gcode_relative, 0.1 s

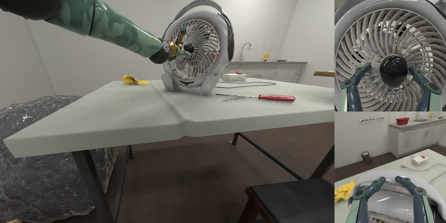R 669 -236 1114, 84 -36 -41, -40 -92 -1, 14, tips 0 -12 96, 0 13 97. L 610 -185 932, 66 -74 13, -56 -61 -57, 58, tips 0 35 96, 0 -35 97. Head -10 23. Camera 132 -17 877, 90 -17 -39, -18 -98 0

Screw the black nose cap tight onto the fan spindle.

T1 G91 G1 X-4.4 Y4.4 Z0.1 A0.6 B1.4 C-1.3 S13.2
T1 M100 (thumb) 0.0 -1.7 0.2
T2 G91 G1 X-0.7 Y-0.5 Z-1.4 A2.3 B2.5 C2.1 S58.1
